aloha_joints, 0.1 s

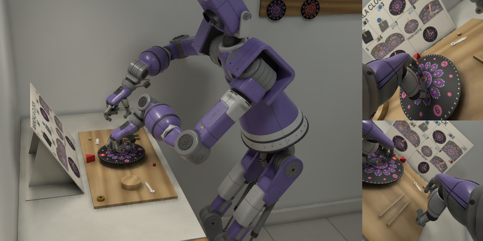R joints 48 74 -41 122 49 -52 35, 449 -277 86, 0 0 -100, 97 26 0, 34, tips 15 13 111, 15 81 112, 6 44 74, -10 40 66. L joints 67 9 -70 100 8 -93 71, 469 -74 36, 0 0 -100, -100 0 0, 15, tips 17 -26 107, 18 -66 108, 6 -45 63, -10 -42 56. Torso joints 443. Base. Camera 727 1611 921, -26 -88 -40, -96 27 3
[1.162, 0.153, -1.226, 1.740, 0.135, -1.625, 1.235, 0.15, 0.017, -0.026, 0.107, 0.018, -0.066, 0.108, 0.006, -0.045, 0.063, -0.010, -0.042, 0.056, 0.832, 1.299, -0.709, 2.136, 0.848, -0.909, 0.608, 0.36, 0.015, 0.013, 0.111, 0.015, 0.081, 0.112, 0.006, 0.044, 0.074, -0.010, 0.040, 0.066, 0.443, 0.000, 0.000, 0.000]

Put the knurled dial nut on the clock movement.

[1.164, 0.153, -1.225, 1.741, 0.136, -1.628, 1.234, 0.16, 0.017, -0.026, 0.107, 0.018, -0.067, 0.108, 0.006, -0.045, 0.063, -0.010, -0.042, 0.056, 0.832, 1.299, -0.709, 2.136, 0.848, -0.909, 0.608, 0.36, 0.015, 0.013, 0.111, 0.015, 0.080, 0.112, 0.006, 0.044, 0.074, -0.010, 0.040, 0.066, 0.443, 0.000, 0.000, 0.000]
